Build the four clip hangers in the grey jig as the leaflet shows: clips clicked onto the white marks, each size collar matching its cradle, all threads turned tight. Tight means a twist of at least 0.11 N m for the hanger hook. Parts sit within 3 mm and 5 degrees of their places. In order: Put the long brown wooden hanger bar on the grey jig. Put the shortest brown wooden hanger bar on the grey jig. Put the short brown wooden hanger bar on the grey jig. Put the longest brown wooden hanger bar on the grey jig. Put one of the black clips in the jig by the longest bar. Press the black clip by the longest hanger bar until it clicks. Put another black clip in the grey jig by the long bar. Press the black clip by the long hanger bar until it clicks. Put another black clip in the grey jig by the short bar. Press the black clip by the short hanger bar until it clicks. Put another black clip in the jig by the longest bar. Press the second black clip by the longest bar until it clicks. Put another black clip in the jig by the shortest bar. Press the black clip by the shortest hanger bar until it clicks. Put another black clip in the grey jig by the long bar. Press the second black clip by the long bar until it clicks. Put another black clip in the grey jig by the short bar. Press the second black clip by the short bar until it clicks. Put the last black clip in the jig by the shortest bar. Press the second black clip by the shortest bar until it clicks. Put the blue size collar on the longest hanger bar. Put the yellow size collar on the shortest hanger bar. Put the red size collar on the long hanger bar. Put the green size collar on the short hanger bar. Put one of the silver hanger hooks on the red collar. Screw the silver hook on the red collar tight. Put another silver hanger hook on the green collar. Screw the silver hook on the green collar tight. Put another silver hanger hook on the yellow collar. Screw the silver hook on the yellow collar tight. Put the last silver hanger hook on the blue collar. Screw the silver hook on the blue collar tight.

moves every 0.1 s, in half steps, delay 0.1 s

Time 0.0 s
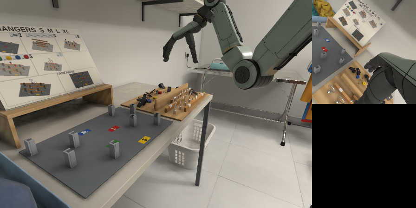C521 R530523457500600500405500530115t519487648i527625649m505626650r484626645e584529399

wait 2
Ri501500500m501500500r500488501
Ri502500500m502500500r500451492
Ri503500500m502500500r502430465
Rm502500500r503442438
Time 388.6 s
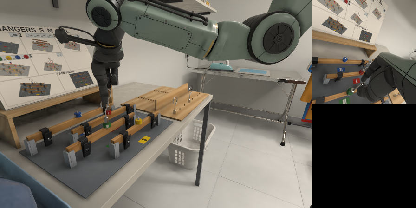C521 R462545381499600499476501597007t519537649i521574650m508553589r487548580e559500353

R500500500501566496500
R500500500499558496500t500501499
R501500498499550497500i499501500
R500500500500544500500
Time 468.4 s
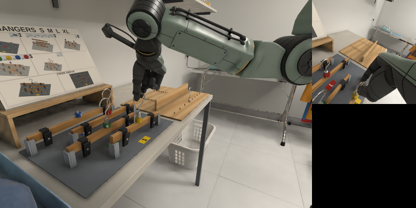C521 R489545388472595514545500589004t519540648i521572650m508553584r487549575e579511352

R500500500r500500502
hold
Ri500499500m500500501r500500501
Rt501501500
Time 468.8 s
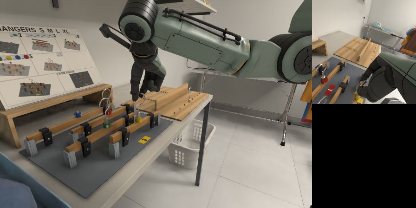C521 R489545388471594518552500586005t519539648i521574650m508553587r487549577e577511351

R497500501499492497500m500500499r500500499
R497494503495468488500
R496488507492446479500t500502500i500499500
R494488506489442467500t500498500i500501500m500500503r500499503
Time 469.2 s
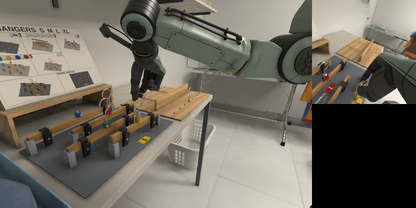C521 R488545388472595515547500588004t520540648i521573650m508553587r487549577e578511352

R491488503491446457500m500500503
R491488501496440465500
R494488500500430481500m500500501
R502488501502424494500
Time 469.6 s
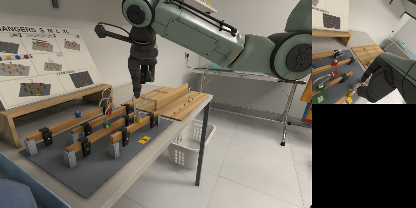C521 R488542388495600500505500600006t520539648i521574650m508553589r487548579e577510355

R504488501500422500500
R504492501499422502500
R500496500499424502500
R498500499499428502500
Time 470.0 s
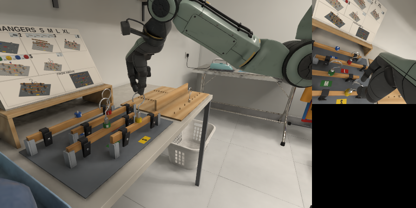C521 R488540389501600500443501582006t520538648i521574650m508552589r487548579e587515357

R500500500499430502500
R502500501499432502500
R500500500499430502500
R500502500497430501500
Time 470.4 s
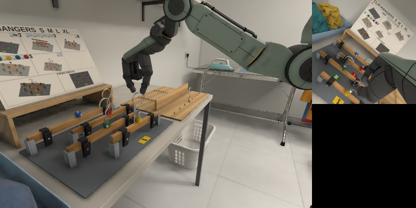C521 R488540389501600501409500541006t520538648i521574650m508552589r487548579e593516360

R500500500497430501500
R500500500497430501500
R500500500498426499500
R500500500498424499500
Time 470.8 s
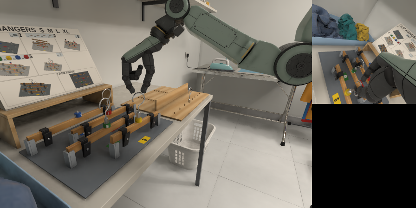C521 R488540389500600501401500488006t520538648i521574650m508552589r487548579e590515366

R500500500498420499500
R500500500498416499500
R500500500499414497500
R500500500498414499500
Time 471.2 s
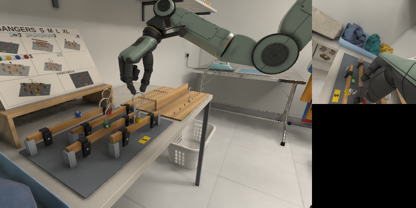C521 R488540389499600501426500433006t520538648i521574650m508552589r487548579e579509375

R503508497505424512500
R508518496510440528500
R507522498505474512500
R500518500495514484500
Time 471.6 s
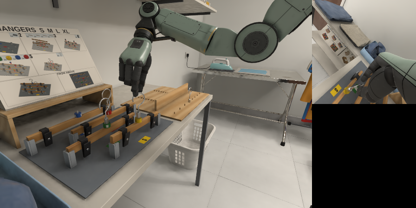C521 R487542388488599503474500403006t520538648i521574650m508552589r487548579e572504379

R494512500490550478500
R493506502494574486500
R499502502498584493500
R504498499498586499500
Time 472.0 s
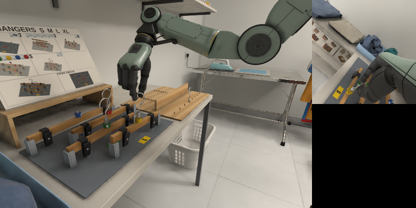C521 R487545389500600500446500416006t520538648i521574650m508552589r487548579e574506378

R505498497499584502500i499500500
R501500498502582501500
R498502499502578501500
R498500499501572503500
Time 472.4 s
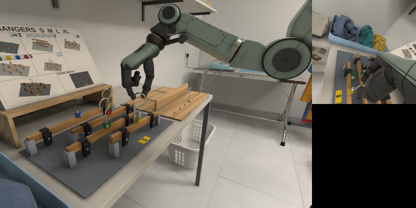C521 R488545389501600500406501465007t519538648i521574650m508552589r487548580e587513369

R502500501501570503500
R502498501502570501500t500501501
R501500498502568501500
R501500498502566501500
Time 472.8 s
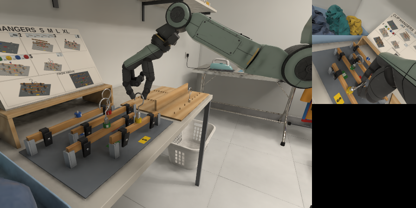C521 R488545389500600499402501518007t519538649i521574650m508552589r487548580e594517362

R500500500502566501500
R500500500502568501500
R499500497503570499500t501500499
R499500497501572498500
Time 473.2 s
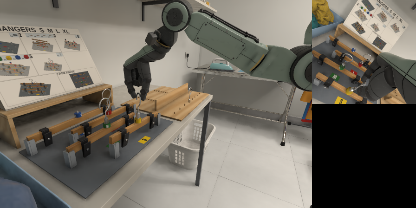C521 R488545389500600499423500564006t519538649i521574650m508552589r487548580e594517358

R500500500500576500500
R500498500502580501500i500500501
R501498498502582501500t501500500
R503498499500578506500
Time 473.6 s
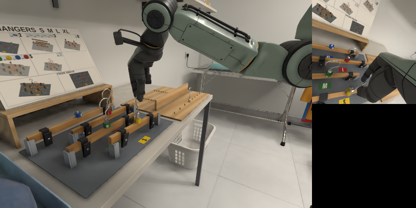C521 R488545389499600499470500595006t519538648i521574650m508552589r487548580e584513355

R507500498502568526500
R509500497506558542500t501500500i500500499
R510500495509558538500
R506500494510562528500
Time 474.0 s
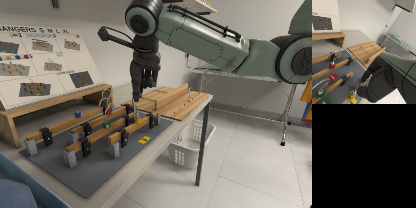C521 R488545388481598505522500597007t519538649i521574651m508552589r487548580e580512353

R501502496508546515500
R497502497503518505500
R500500500
hold
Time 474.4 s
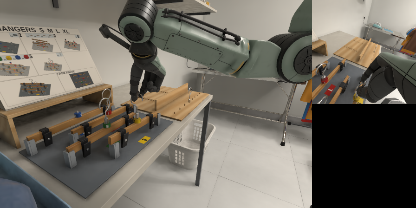C521 R488545388471594518552500586007t520538648i521575650m508553589r487548580e577511352

hold
hold
R497496503497474491500
R496490505492446479500
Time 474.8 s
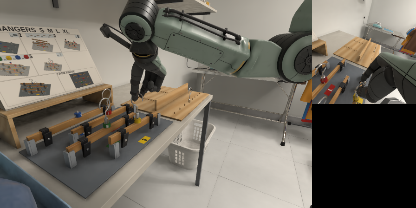C521 R489545388471594517552500586007t520538648i521575650m508553589r487548580e577511352

R496488507491440468500
R492486506492446460500
R491488503495442463500t499500500
R492490499499432477500
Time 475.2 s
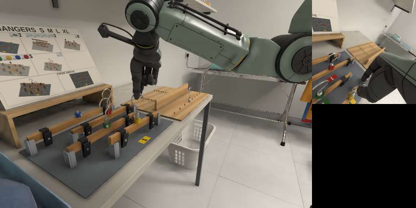C521 R488543389485599504518499598007t520538649i521575650m508553589r487548580e577510354

R498488499501424490500
R504486499501422498500
R504490501499422502500
R500496500499424502500
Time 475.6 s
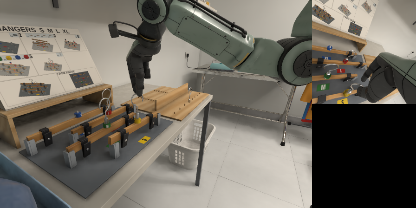C521 R487541388501600500465500594007t519538648i521575650m508553589r487548579e584513356

R498500499499428502500
R500500500497430501500
R502500501497430501500
R502500501499430502500
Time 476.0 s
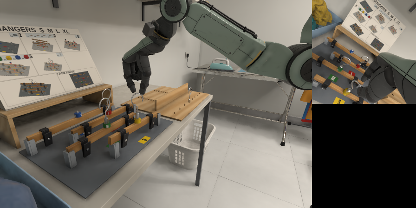C521 R488540389501600501416501555007t519538648i521575650m508553589r487548580e592516359

R500500500497430501500
R498500499497430501500
R497500501497430501500
R500502500498428499500
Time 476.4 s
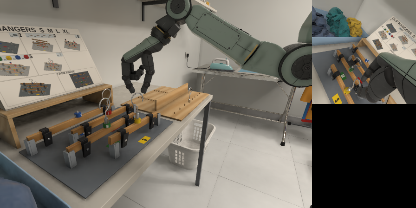C521 R487540389500600501400500504007t519538648i521575650m508553589r487548580e592516364

R502500501498424499500
R502500501498420499500
R500500500498418499500
R498500499497416497500
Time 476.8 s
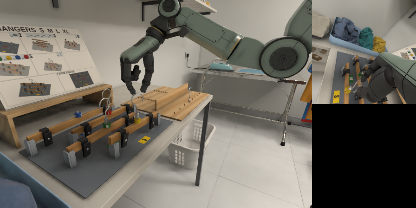C521 R488540389500600501415500448007t519538648i521575650m508553589r487548580e583511372

R500500500499412497500
R503506499503420509500
R508516496509434526500
R508522496
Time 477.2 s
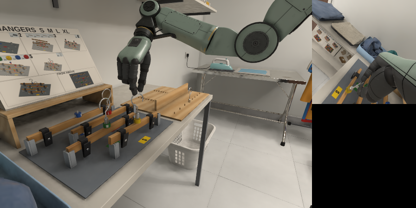C521 R487541389496600502462500407007t519538648i521575650m508553589r487548579e571503379

R501518498497508489500
R495512503493544477500
R492508504493570483500
R499504502496584492500
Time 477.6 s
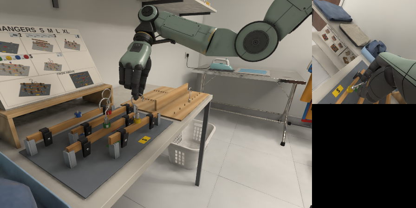C521 R487544388496600502462500408007t519538648i521575650m508553589r487548579e571503379

R503498499498586499500
R505498497499584502500t501500500
R503500499502582501500
R500502500502580501500
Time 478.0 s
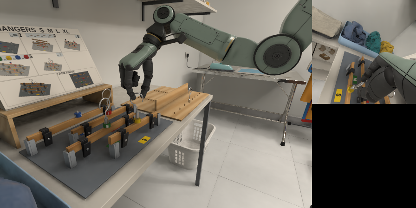C521 R488545389501600500415500448007t519538649i521575650m508553589r487548580e584512372

R498500499501574503500t501501500
R500500500501570503500
R502500501502570501500i500499500
R502500501502568501500
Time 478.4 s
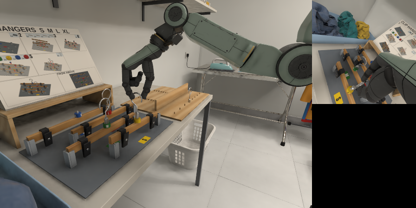C521 R487545389501600499400501502007t519538649i521575650m508553589r487548580e593516364

R500500500502566501500
R501500498502566501500
R501498498502568501500
R500498500502570501500i499500500
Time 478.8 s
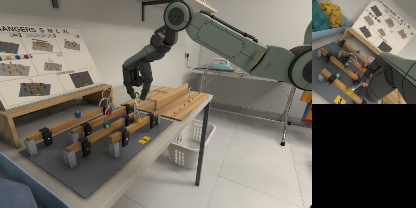C521 R488545389500600499414501551006t519538649i521574650m508553589r487548580e595517359

R500500500503572499500
R500500500501576498500
R498500499500578500500
R499500497502582501500
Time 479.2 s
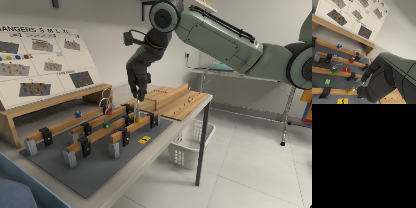C521 R488545389500600499453501588007t519538649i521574650m508553589r487548580e587515356

R503500499501580504500
R507500498501570523500
R509500497506558540500
R512500495511556539500
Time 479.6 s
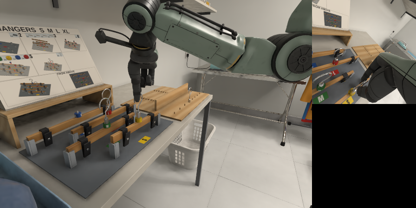C521 R488545388491600501510500600006t519538649i521574650m508553589r487548580e578511354

R506500494509562530500
R501502496507550519500
R496502499504524508500
hold
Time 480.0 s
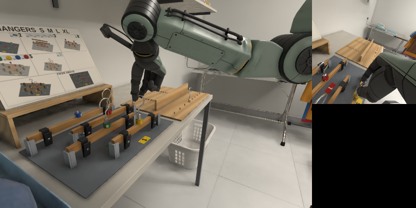C521 R488545388471594517550500587007t519538649i521574650m508553589r487548580e577511352

hold
hold
hold
R499496502495472490500
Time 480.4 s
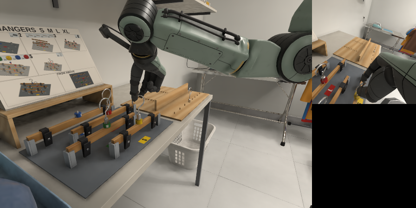C521 R488545388471594518552500585007t519538649i521574650m508553589r487548580e577510352

R498490506492444481500
R498486508491440470500
R494486505490446459500
R491488501495442463500
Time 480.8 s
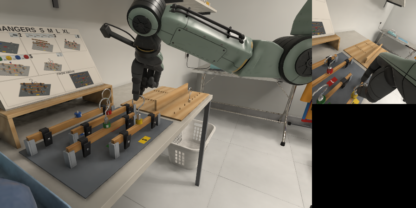C521 R488544389481598505522499597006t520538649i521574650m508553589r487548580e579512353

R492490499501432477500
R498488499501424490500
R504488501501422498500
R504490501499422502500
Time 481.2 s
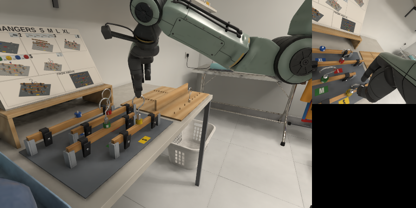C521 R487541388501600500472501596006t520538649i521574650m508553589r487548580e581512355

R500496500499424502500
R498500499499426502500
R500500500499430502500
R502500501497432501500
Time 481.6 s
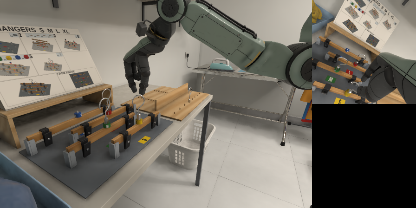C521 R488540389501600501424501565006t520538649i521574650m508553589r487548580e591516358

R502498501497432503500
R500500500497430501500
R498502499497430501500
R498500499497430501500
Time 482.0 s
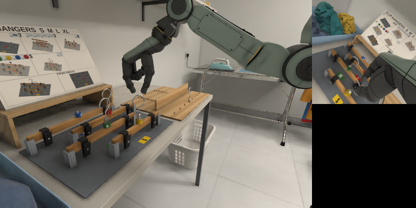C521 R488540389501600501401501517006t520538649i521574650m508553589r487548580e593516362

R500500500498426499500
R500500500498424499500
R500500500498422499500
R500500500498418499500
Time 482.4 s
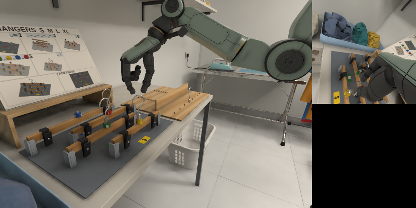C521 R488540388500600501408500462006t520538649i521574650m508553589r487548580e586513370

R500500500498414499500
R500500500498412499500
R503506499503420509500
R508516496509434526500
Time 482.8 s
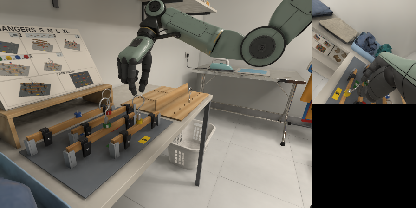C521 R488540389499600501442500418006t520538649i521574650m508553589r487548580e573505378

R508520496
R500518500497508489500
R495514503493544477500
R493508502493570483500
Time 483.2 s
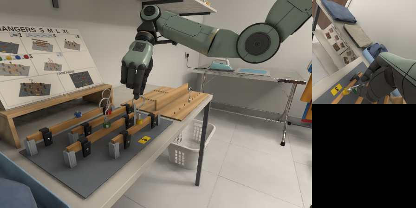C521 R488544388491600502472500404006t520538649i521574650m508553589r487548580e571503379

R500504500496584492500
R503498499499586497500
R505498497500584500500i500500499
R501500498501580503500i500500499
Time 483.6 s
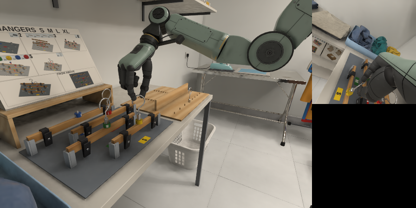C521 R488545389501600500424501435006t520538649i521574650m508553589r487548580e581510374

R498502499501578503500i500500501
R500500500500574500500t499500500i500500501
R502500501502572501500
R502500501502570501500
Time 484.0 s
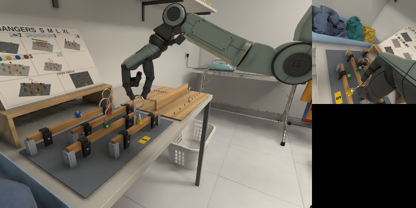C521 R488545389501600499401501489007t519538649i521575651m508553589r487548580e592515365

R501500498502566501500t501500500
R501500498502566501500
R500500500502568501500i500499499
R500500500502568501500
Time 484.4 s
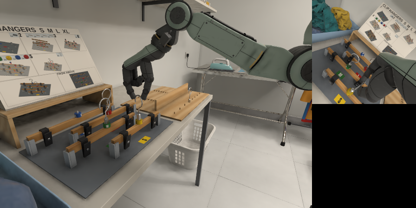C521 R488545389501600499406501533007t519538649i521575651m508553589r487548580e595517360

R501500498502568501500
R501500498502572501500t501501500
R500502500501576498500
R498500499501578498500
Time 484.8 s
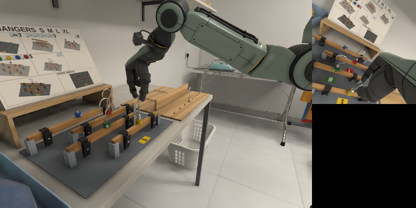C521 R488545389499600500441500580007t519538649i521574650m508553589r487548580e591516357

R499500497500582500500t501501500
R501500498501582504500
R507500498502570521500
R509500497504558539500t501500500i499500501
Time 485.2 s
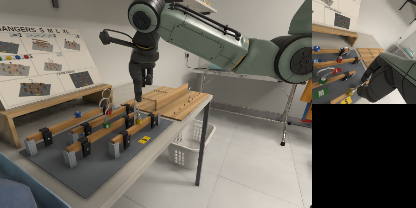C521 R488546389497600500498500600006t519538649i521574650m508553589r487548580e578511355

R512502495508556540500t502500500
R508502494511562531500i499500500
R502502494509550518500
R497500497504524508500
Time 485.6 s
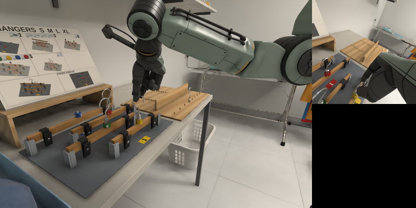C521 R489546388472595513542500591007t520538649i521574651m508553589r487548580e579512352

hold
Rt500501500
hold
hold
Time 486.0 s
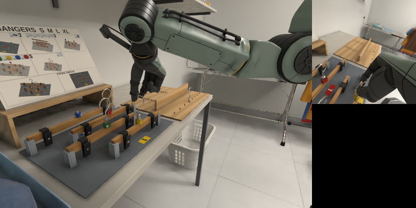C521 R489545388470594518552500586007t520538649i521574650m508553589r487548580e577511352

hold
R497496503495472490500
R496490507492444479500
R496488507491440468500t499500500
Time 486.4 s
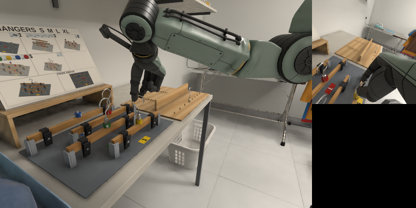C521 R488545388472595514544500590006t520538649i521574650m508553589r487548580e578511352

R492488504490448459500i500501500
R489488503495444463500i500501500
R492488499498430479500i500501500
R500486500501422492500i500499500
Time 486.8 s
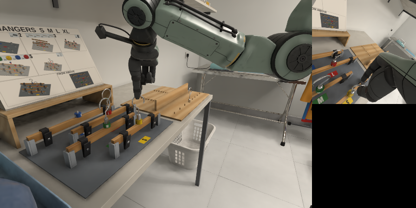C521 R488543389496600500501500600006t519539649i521575650m508553589r487548580e576510355

R504486501501422498500i500499500
R504490501499424502500
R500498500499424502500
R498502499499426502500
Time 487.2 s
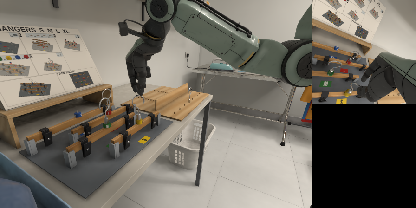C521 R488540389501600500445501584006t519539649i521574650m508553589r487548580e587514357

R500500500499430502500
R502498501499432502500i500501500
R502498501497430503500
R500500500497430501500
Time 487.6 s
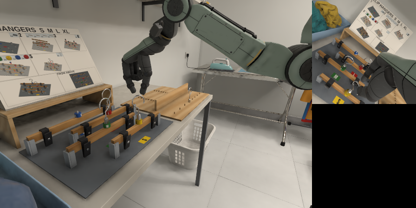C521 R488540389501600501410501543006t519539649i521574650m508553589r487548580e593516360

R498502499497430501500
R498502499497430501500
R500500500498428499500
R502500501498424499500
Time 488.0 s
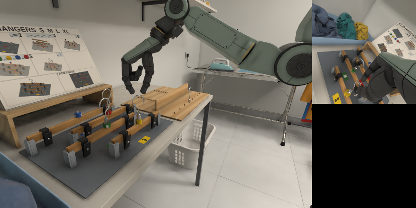C521 R487540389500600501401500490006t519539649i521574650m508553589r487548580e590515366

R502500501498420499500
R500500500498418499500
R498500499498414499500
R500500500499412497500
